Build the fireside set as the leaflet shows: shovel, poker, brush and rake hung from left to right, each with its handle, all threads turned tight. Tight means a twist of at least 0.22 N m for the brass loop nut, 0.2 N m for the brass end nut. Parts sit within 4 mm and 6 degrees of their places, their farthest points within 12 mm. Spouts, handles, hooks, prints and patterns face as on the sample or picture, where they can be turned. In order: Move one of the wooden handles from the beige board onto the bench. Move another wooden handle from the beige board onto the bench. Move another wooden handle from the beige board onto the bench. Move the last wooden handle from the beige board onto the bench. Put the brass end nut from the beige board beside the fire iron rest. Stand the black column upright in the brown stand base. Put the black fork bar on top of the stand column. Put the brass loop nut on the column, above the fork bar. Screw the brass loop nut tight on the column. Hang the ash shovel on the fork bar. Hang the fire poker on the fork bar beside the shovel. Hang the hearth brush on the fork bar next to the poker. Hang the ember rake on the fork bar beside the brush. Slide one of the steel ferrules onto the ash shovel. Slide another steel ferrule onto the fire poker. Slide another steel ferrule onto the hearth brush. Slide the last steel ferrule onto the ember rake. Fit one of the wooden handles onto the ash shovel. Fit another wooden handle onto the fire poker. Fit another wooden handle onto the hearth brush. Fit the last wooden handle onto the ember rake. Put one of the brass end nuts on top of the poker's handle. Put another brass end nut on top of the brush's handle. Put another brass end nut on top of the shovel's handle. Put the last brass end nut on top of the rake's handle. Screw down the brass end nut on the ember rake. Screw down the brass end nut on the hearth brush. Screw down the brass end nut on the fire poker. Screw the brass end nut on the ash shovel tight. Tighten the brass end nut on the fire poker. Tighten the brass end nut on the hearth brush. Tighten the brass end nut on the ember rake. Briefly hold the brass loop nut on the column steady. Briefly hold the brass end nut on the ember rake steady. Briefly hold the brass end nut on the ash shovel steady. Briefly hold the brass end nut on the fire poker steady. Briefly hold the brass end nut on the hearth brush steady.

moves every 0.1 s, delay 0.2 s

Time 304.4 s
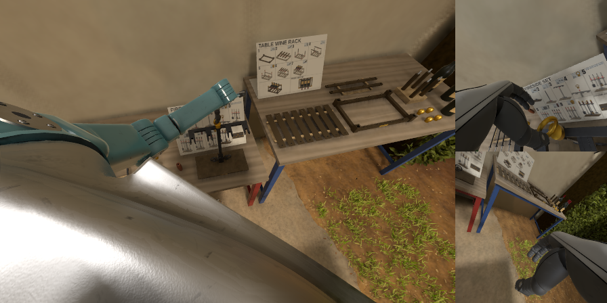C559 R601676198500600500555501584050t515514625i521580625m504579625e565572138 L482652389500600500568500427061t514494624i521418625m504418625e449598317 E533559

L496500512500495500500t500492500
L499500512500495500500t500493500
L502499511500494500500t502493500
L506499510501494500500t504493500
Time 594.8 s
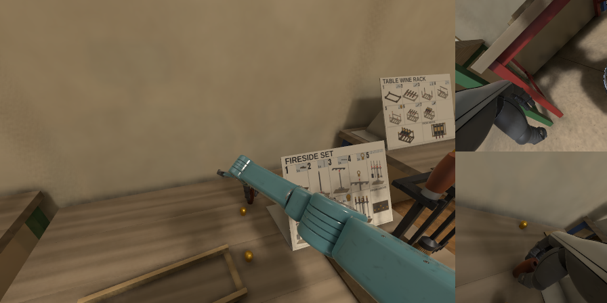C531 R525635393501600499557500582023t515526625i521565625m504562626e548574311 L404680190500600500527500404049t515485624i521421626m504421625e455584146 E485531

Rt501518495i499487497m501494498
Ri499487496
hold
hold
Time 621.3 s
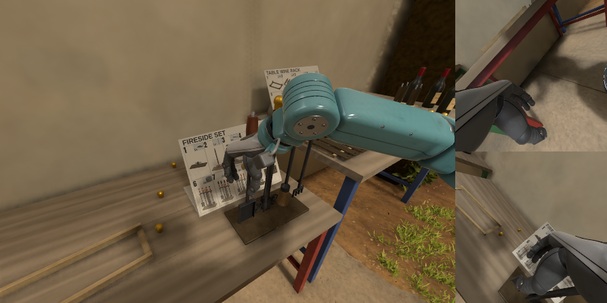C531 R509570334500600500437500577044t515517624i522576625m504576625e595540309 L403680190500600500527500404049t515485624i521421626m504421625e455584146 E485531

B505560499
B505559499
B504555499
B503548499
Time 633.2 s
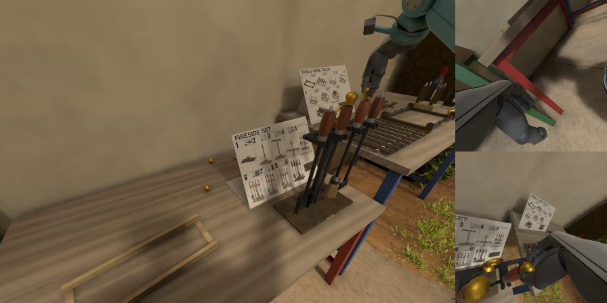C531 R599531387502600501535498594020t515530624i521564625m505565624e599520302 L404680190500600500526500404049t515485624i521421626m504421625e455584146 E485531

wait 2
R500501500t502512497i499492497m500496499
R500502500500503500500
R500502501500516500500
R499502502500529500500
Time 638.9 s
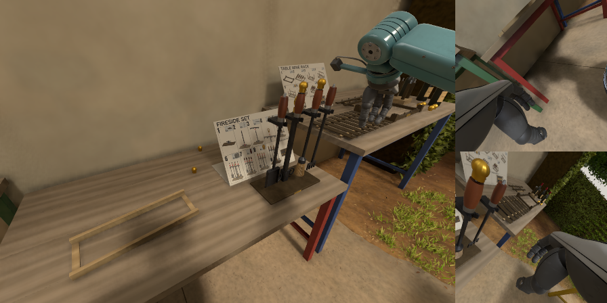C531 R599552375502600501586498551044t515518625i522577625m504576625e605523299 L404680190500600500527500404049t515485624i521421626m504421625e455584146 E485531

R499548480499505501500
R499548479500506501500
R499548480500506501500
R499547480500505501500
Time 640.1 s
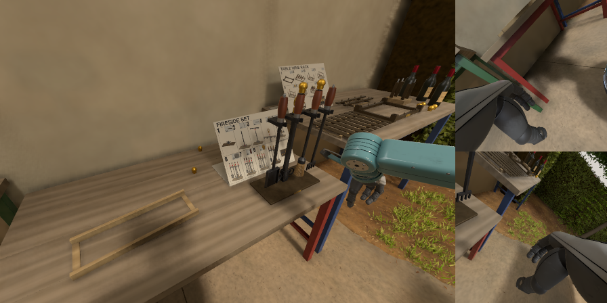C531 R597603353500600500594500533044t515518625i522577625m504576625e619543289 L404681190500600500526500404049t515485624i521421626m504421625e455585146 E485531

hold
hold
hold
R499499501
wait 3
B500501505
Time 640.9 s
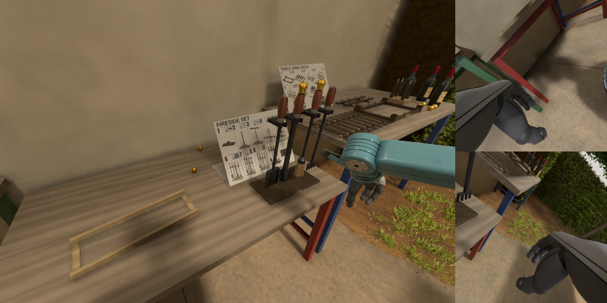C531 R597603354500600500594500533044t515518625i522577625m504576625e619543289 L404681190500600500526500404049t515485624i521421626m504421625e455585146 E485531

B498502518
B495504536
B492505550
B491506558
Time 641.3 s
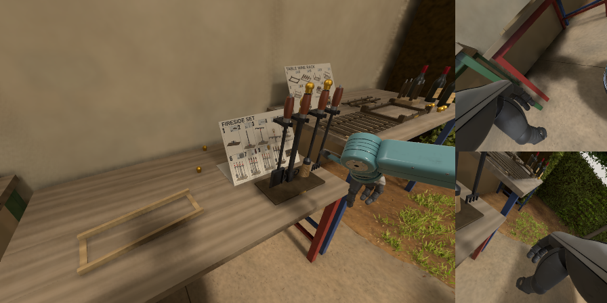C531 R597603354500600500594500533044t515518625i522577625m504576625e621543288 L404681190500600500527500404049t515485624i521421626m504421625e454585147 E485531

B491506558
B493505551
B495504537
B497502519
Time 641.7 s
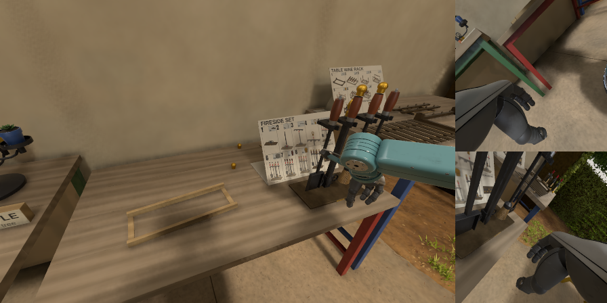C531 R597603354500600500594500533044t515518625i522577625m504576625e622543288 L404681190500600500526500404049t515485624i521421626m504421625e454585148 E485531

B503500506
B514499506
B526499512
B538499519
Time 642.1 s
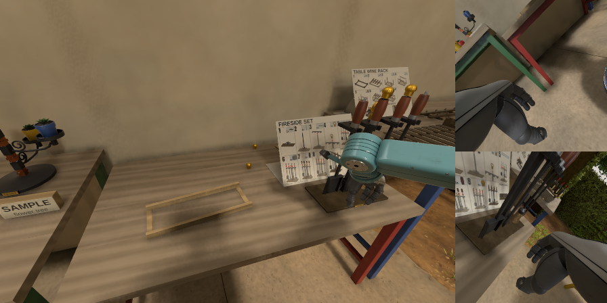C531 R597603354500600500594500533044t515518625i522577625m504576625e619543289 L403681190500600501527500404049t515485624i521421626m504421625e455585146 E485531

B548499525
B555499529
B560500532
B563500534
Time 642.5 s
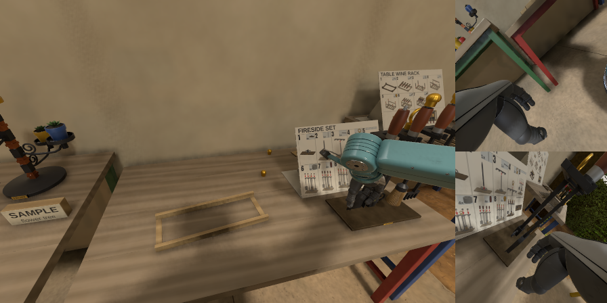C531 R597603354500600500594500533044t515517625i522577625m504576625e621543285 L404681190500600500527500404049t515485624i521421626m504421625e455585144 E485531

B564500534
B561499532
B557499530
B550499527
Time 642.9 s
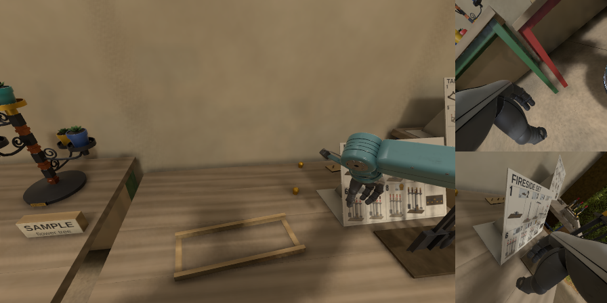C531 R597603354500600500594500533044t515517625i522577625m504576625e621543285 L404681190500600500527500404049t515485624i521421626m504421625e455585143 E485531

B541500522
B531500516
B519499510
B508499505
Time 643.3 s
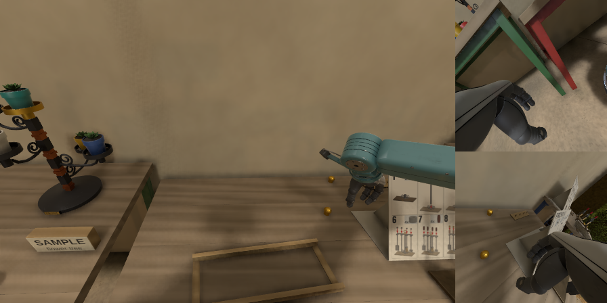C531 R597603354500600500594500533044t515517625i522577625m504576625e620543287 L404681190500600500527500404049t515485624i521421626m504421625e455585144 E485531

hold
hold
hold
hold
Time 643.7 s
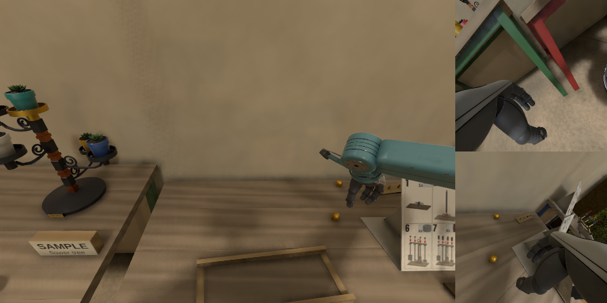C531 R597603354500600500594500533044t515517625i522577625m504576625e619543290 L404681190500600500526500404049t515485624i521421626m504421625e455585146 E485531

hold
R501508507
R503518514
R505529522
R506536528
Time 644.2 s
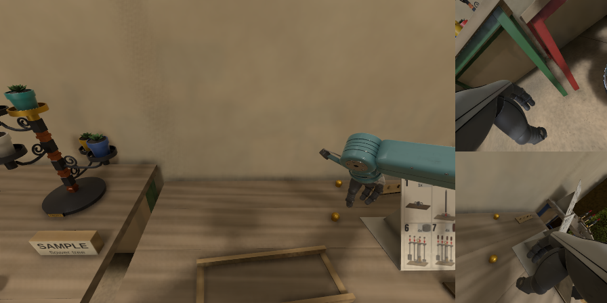C531 R597604355500600500594500533044t515517625i522577625m504576625e619543290 L404681190500600500527500404049t515485624i521421626m504421625e455585146 E485531

R506539531
R505537529
R504528523
R503519515e486506511
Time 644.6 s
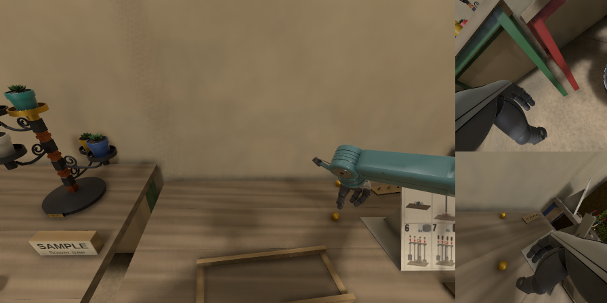C531 R600618366500600500594500533044t515517625i522577625m504576625e612547297 L404681190500600500527500404049t515485624i521421626m504421625e455585146 E485531

R501510508
hold
hold
hold
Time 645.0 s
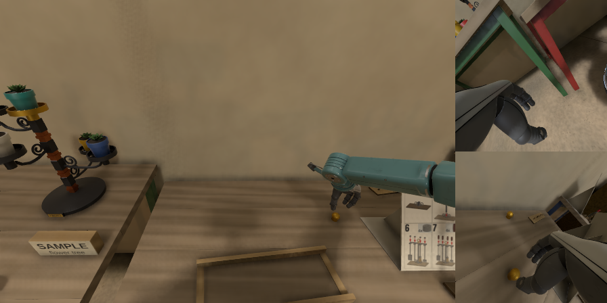C531 R601627373500600500594500533044t515517625i522577625m504576625e606551302 L404681190500600500526500404049t515485624i521421626m504421625e455585146 E485531

hold
hold
R501500499
hold
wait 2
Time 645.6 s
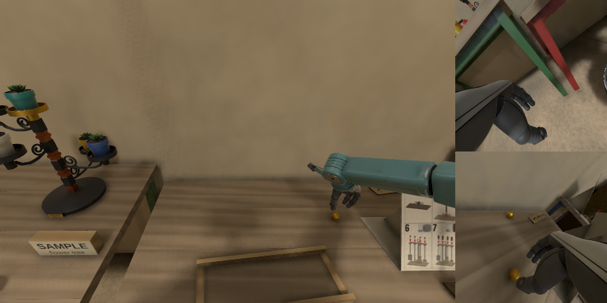C531 R601627372500600500594500533044t515517625i522577625m504576625e606551302 L404681190500600500527500404049t515485624i521421626m504421625e455585146 E485531

R500509500
R500519500
R500523500499500500500
R500522500
R499520500
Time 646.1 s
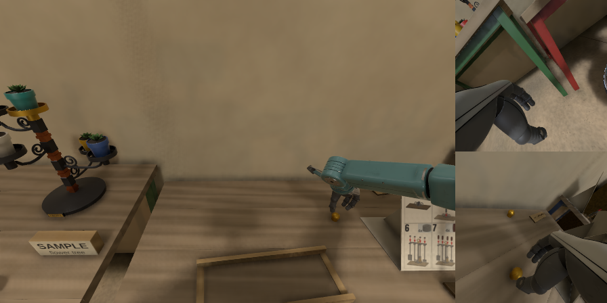C531 R601631372500600500594500533044t515517625i522577625m504576625e605552303 L404681190500600500527500404049t515485624i521421626m504421625e455585146 E485531

R500516500
R500509500
hold
hold
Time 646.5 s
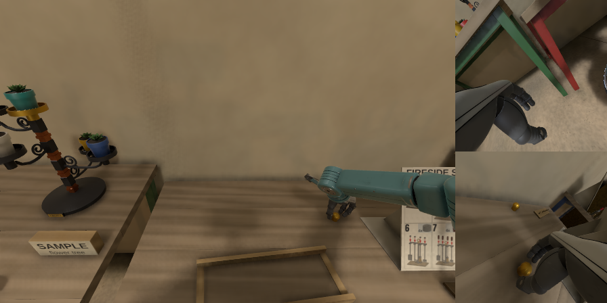C531 R601640372500600499594500533044t515517625i522577625m504576625e602557304 L404681190500600500527500404049t515485624i521421626m504421625e455585146 E485531

Rt500504500i500497500m500497500
R500500500t500506500i500495500m500495500
hold
Rt500505500i500495500m500495500
Rt500504500i500495500m500495500
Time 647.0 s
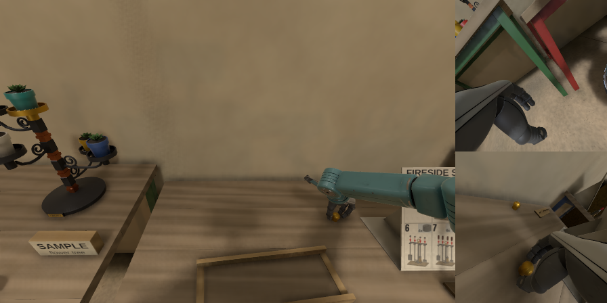C531 R601640372500600499594500533038t515521625i521574625m504573625e602557304 L404681190500600500527500404049t515485624i521421626m504421625e455585146 E485531

Rt500504500i500495500m500495500
Rt500505500i500495500m500495500
Rt500505500i500495500m500495500
Rt500502500i500495500m500495500
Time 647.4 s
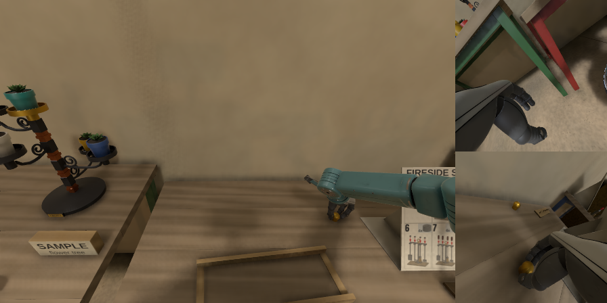C531 R601640372500600499594500533027t515526625i521568625m504567625e602557304 L404681190500600500527500404049t515485624i521421626m504421625e455585146 E485531

Rt500503499i499498499m500499499
Rt500509498i499496499m500499499
Rt501514496i499494498m500498498
Rt501514496i500493498m500496499
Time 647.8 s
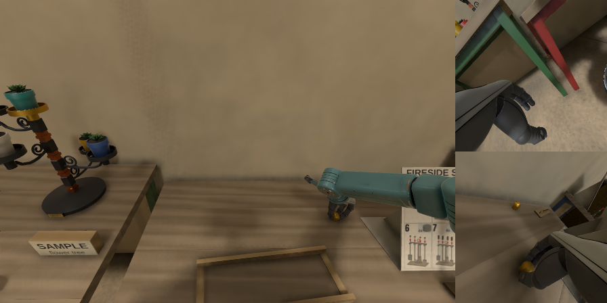C531 R601640372500600499594500533022t515527625i521564626m504564626e602557304 L404681190500600500527500404049t515485624i521421626m504421625e455585146 E485531

Rt501513496i500491497m500495498
hold
hold
R500488500
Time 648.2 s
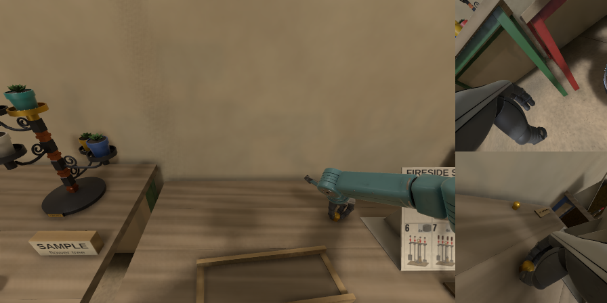C531 R601640372500600499594500533020t515530624i521565625m504564625e602557304 L404681190500600500527500404049t515485624i521421626m504421625e455585146 E485531

R499475500500499500500
R496462501500495500500e512480494
R492454503500490500500e513477493
R488451505500485500500e514477490
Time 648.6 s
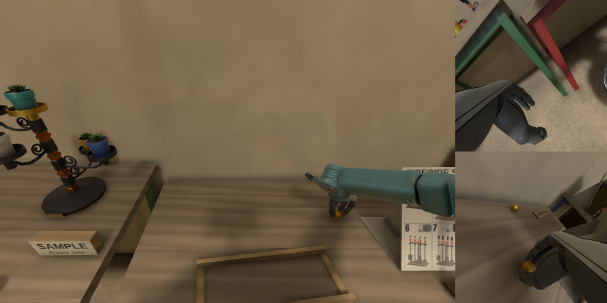C531 R601635372500600500594500534020t515529624i521564625m504564625e604555303 L404681190500600500527500404049t515485624i521421626m504421625e455585146 E485531

R485452505500482500500e513481490
R484453505500481500500e511483491
R484453506500481500500e508484493
R484453506500481500500e506485494
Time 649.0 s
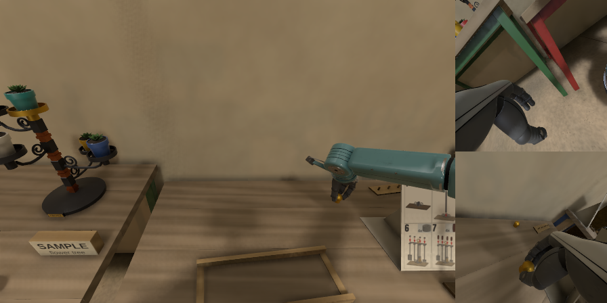C531 R596616374500600500585500552020t515529624i521564625m504564625e609546300 L404681190500600500527500404049t515485624i521421626m504421625e455585146 E485531

R485452506500481500500e506484492
R485452505500481500500
R484453506500481500500
R484454506500481500500
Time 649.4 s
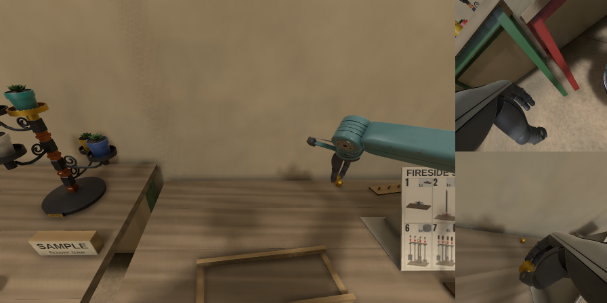C531 R590596377500600500568500574020t515529624i521564625m504564625e613539296 L404681190500600500527500404049t515485624i521421626m504421625e455585146 E485531

R484453506501481500500
R484452505501481500500
R484452505500481500500e494484502
R485453506500481499500e490483503
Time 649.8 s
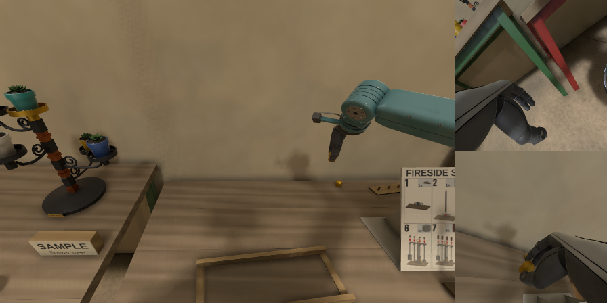C531 R583576379500600501544499590020t515529624i521564625m504564625e613534295 L404681190500600500527500404049t515485624i521421626m504421625e455585146 E485531

R485453506500480499500e488482505
R484453506500480500500e486483506
R484452506501481500500e483482508
R484452505501481500500e480480508
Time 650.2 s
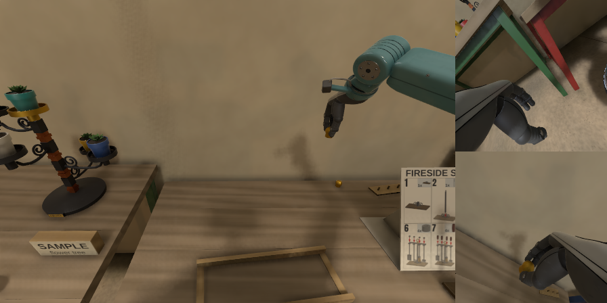C531 R576556381501600501517499598020t515529624i521564625m504564625e609527297 L404681190500600500526500404049t515485624i521421626m504421625e455585146 E485531

R484453505500481500500
R485454505500481500500
R486457505501482499500
R489465504501486499500
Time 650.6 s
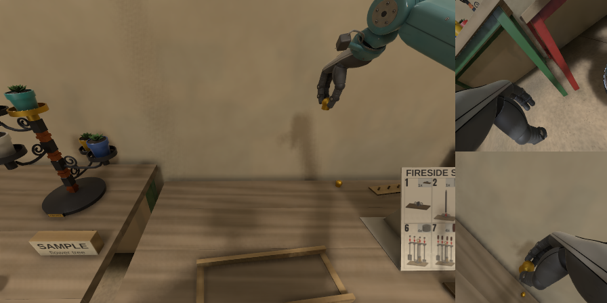C531 R570535384500600502489498599020t515529624i521564625m504564625e600519300 L404681190500600500527500404049t515485624i521421626m504421625e455585146 E485531

R492476503500490499500
R496487502500495500500
hold
hold
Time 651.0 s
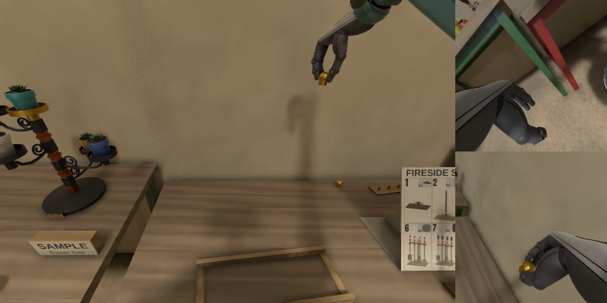C531 R565521386500600502468498595020t515529624i521564625m504564625e587511304 L404681190500600500527500404049t515485624i521421626m504421625e455585146 E485531

hold
hold
hold
B497500497
B491500486
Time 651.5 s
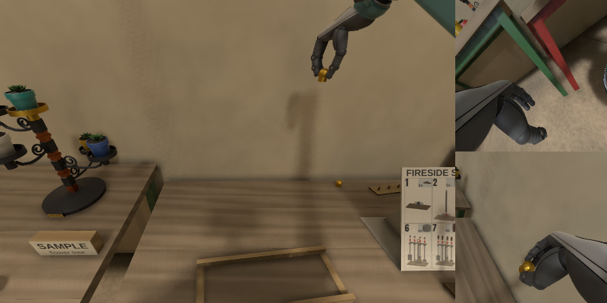C531 R564519386500600502467498594020t515529624i521564625m504564625e585510304 L404681190500600500527500404049t515485624i521421626m504421625e455585146 E485531

B483500472
B475501458
B467502447
B462502437
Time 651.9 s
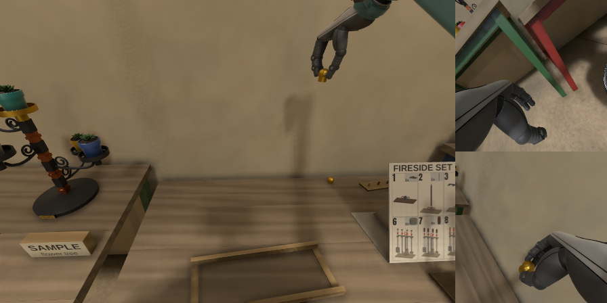C531 R564520386500600502467498594020t515529624i521564625m504564625e585510304 L404681190500600500526500404049t515485624i521421626m504421625e455585146 E485531

B458502431
B457502428
B457503428
B459503431
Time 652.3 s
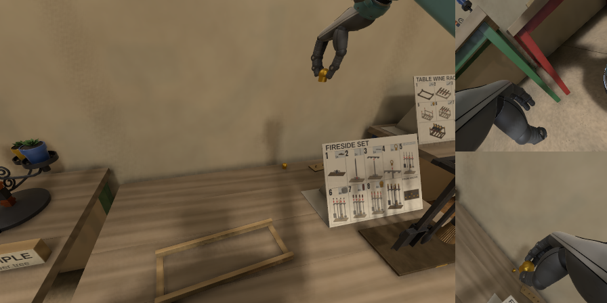C531 R564520386500600502467498594020t515529624i521564625m504564625e585510304 L404681190500600500526500404049t515485624i521421626m504421625e455585146 E485531

B462502438
B468501447
B475501459
B484501472
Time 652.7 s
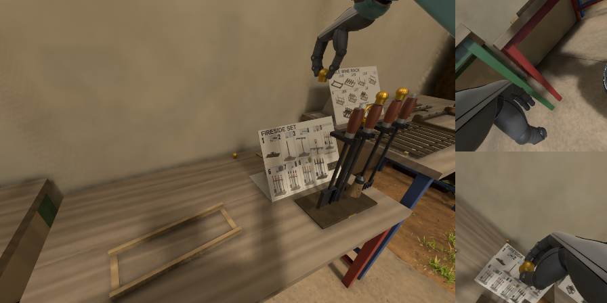C531 R564519386500600502467498594020t515529624i521564625m504564625e585511304 L404681190500600500527500404049t515485624i521421626m504421625e455585146 E485531

B492500486
hold
hold
hold
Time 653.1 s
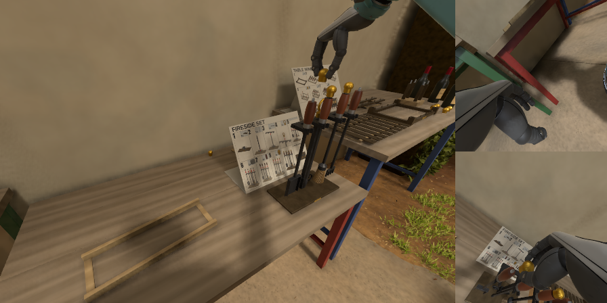C531 R564519386500600502467498594020t515529624i521564625m504564625e585511304 L404681190500600500526500404049t515485624i521421626m504421625e455585146 E485531

hold
hold
hold
R496505504
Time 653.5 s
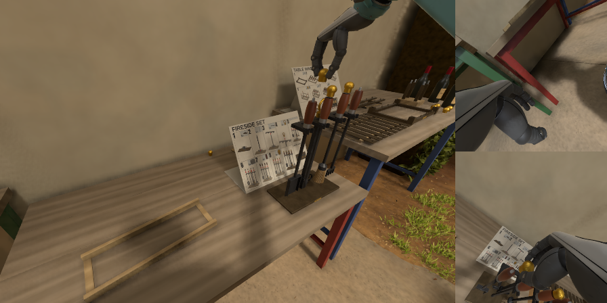C531 R564519386500600502467498594020t515529624i521564625m504564625e585510304 L404681190500600500527500404049t515485624i521421626m504421625e455585146 E485531

R492511507500499500500
R494516506
R498517502
R501511500
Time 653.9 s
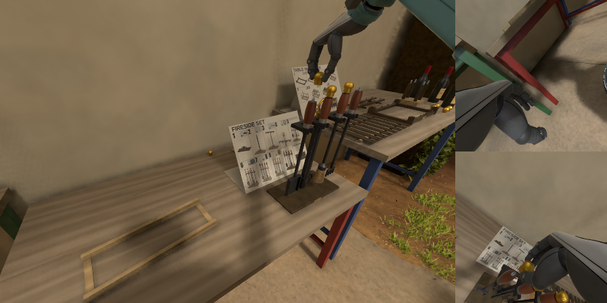C531 R562523387500600502466498594020t515529624i521564625m504564625e584511305 L404681190500600500527500404049t515485624i521421626m504421625e455585146 E485531

hold
hold
hold
hold
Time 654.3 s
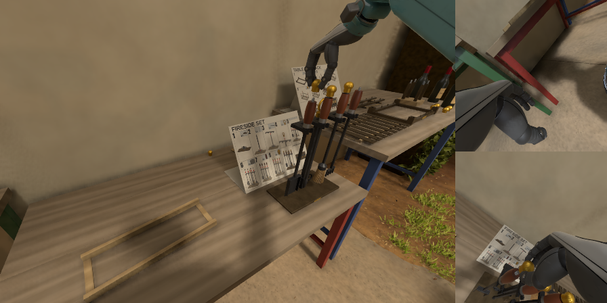C531 R562526388500600502466498594020t515529624i521564625m504564625e588514305 L404681190500600500527500404049t515485624i521421626m504421625e455585146 E485531

hold
hold
R499500501
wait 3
R500505499500500499500
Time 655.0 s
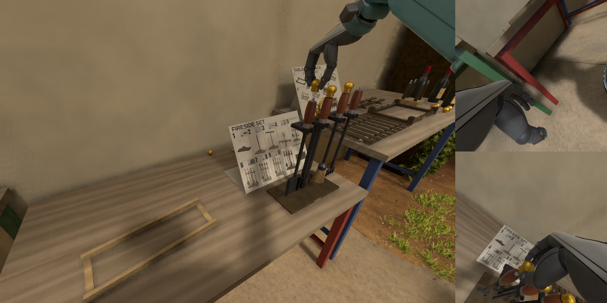C531 R562527388500600502466498594020t515529624i521564625m504564625e587514305 L404681190500600500527500404049t515485624i521421626m504421625e455585146 E485531

R499510499500500498500
R500511500
R500508500
R500507500
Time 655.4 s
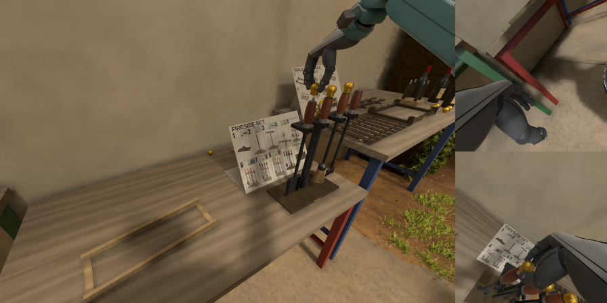C531 R562529388502600502466499594020t515529624i521564625m504564625e589516305 L404681190500600500527500404049t515485624i521421626m504421625e455585146 E485531

R500506500
hold
R500501500
hold
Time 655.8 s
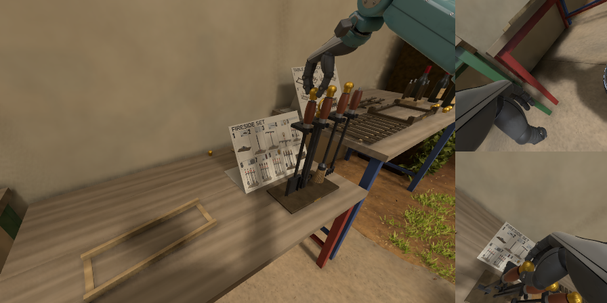C531 R562532388502600502466499594020t515529624i521564625m504564625e591518305 L404681190500600500527500404049t515485624i521421626m504421625e455585146 E485531

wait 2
R500500500
R500501500500502500500
R500501500500515500500
R499501500500530499500
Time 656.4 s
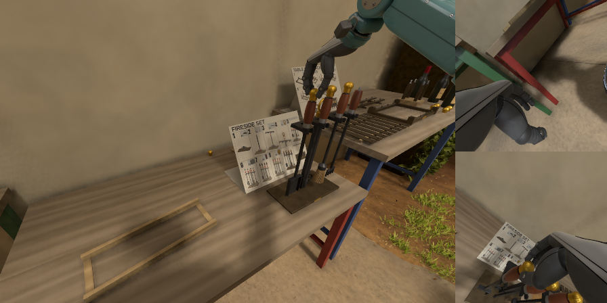C531 R562532388502600502466499594020t515529624i521564625m504564625e591518305 L404681190500600500527500404049t515485624i521421626m504421625e455585146 E485531

R499501501500537499500e492490498
R499501501500538500500
R500501501500538500500
R500501501500538500500
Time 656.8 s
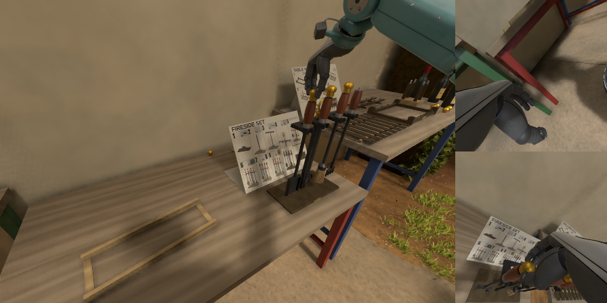C531 R562533388503600501501499600019t514529624i522564625m504564625e590516305 L404681190500600500527500404049t515485624i521421626m504421625e455585146 E485531

R500500501500538500500
R500501501500536500500t502510498i499494498m500496499
R499501500500523500500t501503500i500498500m500499500
Rt500499500i500501500m500501500
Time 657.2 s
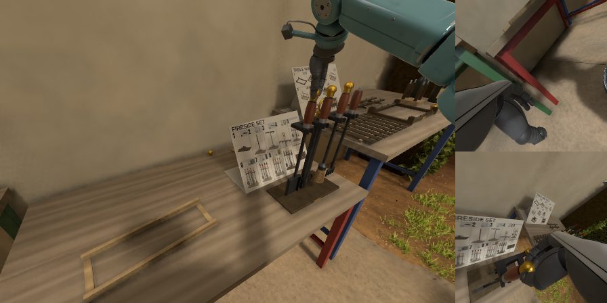C531 R562533388503600499554499584019t514530624i522564625m504564625e578512307 L404681190500600500527500404049t515485624i521421626m504421625e455585146 E485531

Rt500499500i500502500m500501500
Rt500498500i500502500m500502500
Rt500497500i500502500m500502500
R500499500t500494500i500506500m500506500
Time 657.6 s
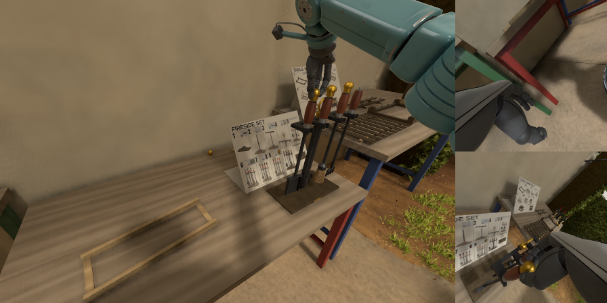C531 R562533388503600499570499572022t514528624i522565625m504565625e571512309 L404681190500600500527500404049t515485624i521421626m504421625e455585146 E485531

Rt501493500i500508500m500507500
Rt501494500i500506500
Rm500503500
hold
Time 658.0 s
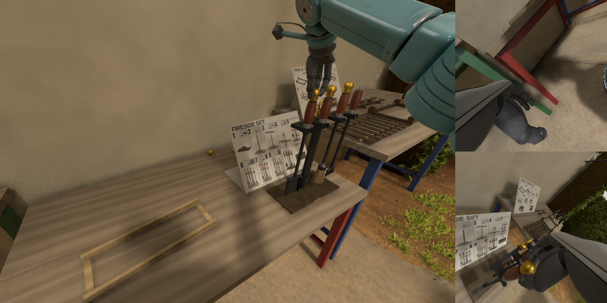C531 R562533388503600499570499572033t514523624i522571625m504571625e571512309 L404681190500600500527500404049t515485624i521421626m504421625e455585146 E485531

hold
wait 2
R500489500
R500477498t500498500i499502500m500502500
R499467486
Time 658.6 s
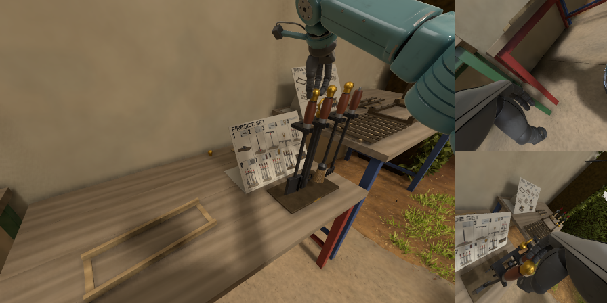C531 R562533388503600499569499572039t515519624i522574625m504574625e571512309 L404681190500600500527500404049t515485624i521421626m504421625e455585146 E485531

R500464474e509479487
R501465464e524478482
R500471461
R500480467
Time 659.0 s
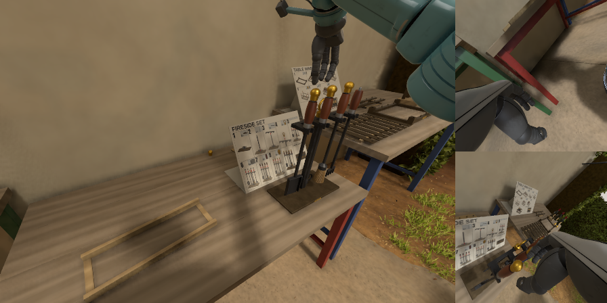C531 R562520383503600499569499572043t515518624i521576625m504576625e569506305 L404681190500600500526500404049t515485624i521421626m504421625e455585146 E485531

R500487477
R499494488
R499498496
R500500500
